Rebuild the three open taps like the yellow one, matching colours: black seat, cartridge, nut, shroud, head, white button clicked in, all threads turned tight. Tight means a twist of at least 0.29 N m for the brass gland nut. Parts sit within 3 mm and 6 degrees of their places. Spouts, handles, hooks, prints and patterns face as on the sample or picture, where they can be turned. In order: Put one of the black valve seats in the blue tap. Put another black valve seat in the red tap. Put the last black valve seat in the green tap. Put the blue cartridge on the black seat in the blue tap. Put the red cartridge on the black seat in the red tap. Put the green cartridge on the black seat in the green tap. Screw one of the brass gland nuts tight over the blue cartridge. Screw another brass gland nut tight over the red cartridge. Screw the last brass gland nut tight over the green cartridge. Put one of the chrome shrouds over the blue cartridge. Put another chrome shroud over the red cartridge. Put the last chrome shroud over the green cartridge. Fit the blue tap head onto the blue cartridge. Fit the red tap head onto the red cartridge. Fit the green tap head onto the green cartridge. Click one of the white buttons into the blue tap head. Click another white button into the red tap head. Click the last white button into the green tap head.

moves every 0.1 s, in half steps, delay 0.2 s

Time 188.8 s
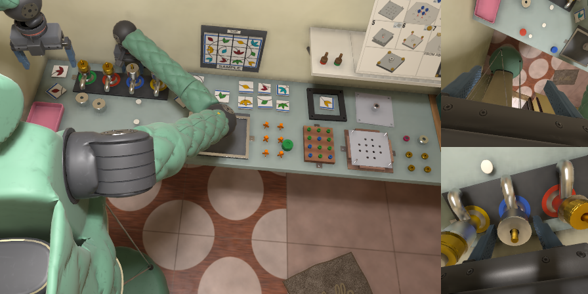C561 R437828516500600500400500508063e522776423 L405714427500600500600500509110e350559372

R497436494501494499500
R487438485500494500500
R471456469500492500500
R449478452500490500503
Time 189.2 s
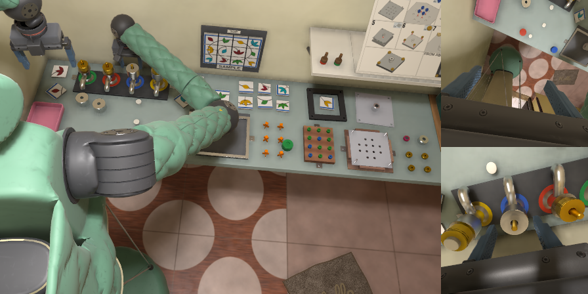C561 R436818515500600500400500505063e524773425 L405714427500600500600500509110e350558372

R432492435500490500500
R423512424500490500504
R425534422500490500500
R429548427500490500500
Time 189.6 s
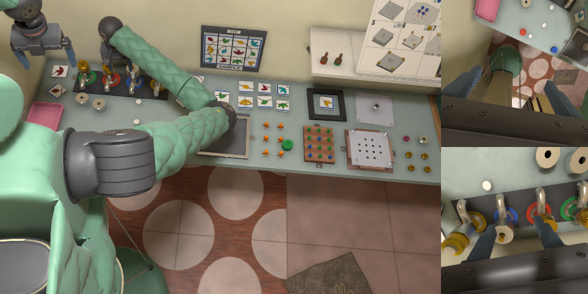C561 R424816503500600500400500498067e520776423 L405714427500600500600500509110e350558372

R432558429500490500500e467532485
R439556439500492500500
R447554446499494501500
R462544461500496500503
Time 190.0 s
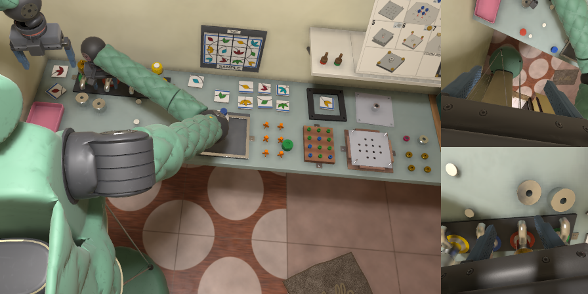C561 R408829488500600500400500491067e514783419 L405714427500600500600500509110e350559372

R474532472500496500500
R484518485
R494508492
hold
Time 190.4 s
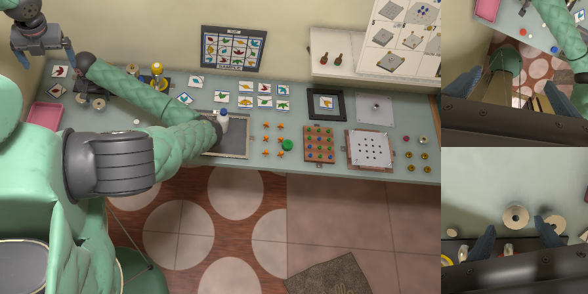C561 R404836483500600500401500489070e511787417 L405714427500600500600500509110e350559372

hold
hold
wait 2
R499510499
R499524499
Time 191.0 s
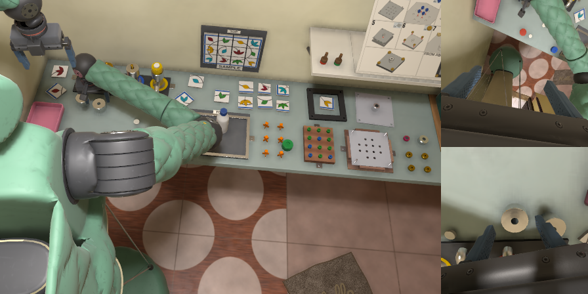C561 R404836483500600500401500489070e511787417 L405714427500600500600500509110e350559372

R497532497
R497534497
R499526499
R499518499
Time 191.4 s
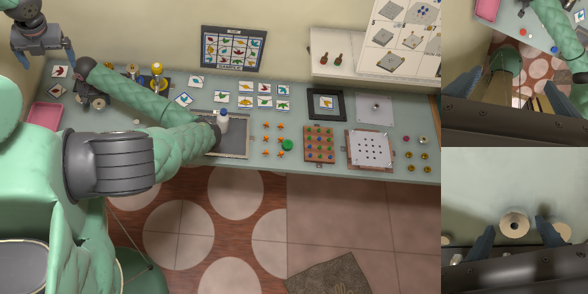C561 R404842483500600500401500489070e510789415 L405714427500600500600500509110e350559372

R499506499
hold
hold
R497498497500500500475
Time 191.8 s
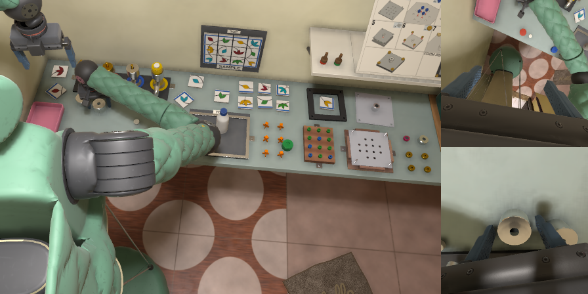C561 R404845483500600500401500489070e509789414 L405714427500600500600500509110e350559372

hold
hold
R499496499
hold
hold
